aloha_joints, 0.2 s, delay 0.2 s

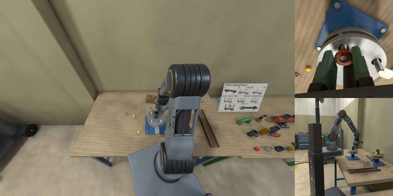R joints 20 18 128 0 33 54, 387 -116 983, 0 0 -100, -96 -29 0, 26. Torso joints 583. Base. Head -21 48. Camera 14 138 1610, 63 -24 -74, -36 -93 0
[0.341, 0.322, 2.241, 0.003, 0.583, 0.936, 0.28, 0.583, 0.000, 0.000, 0.000, -0.365, 0.833]

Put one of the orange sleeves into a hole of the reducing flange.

[0.342, 0.352, 2.243, 0.003, 0.550, 0.936, 0.00, 0.583, 0.000, 0.000, 0.000, -0.365, 0.833]
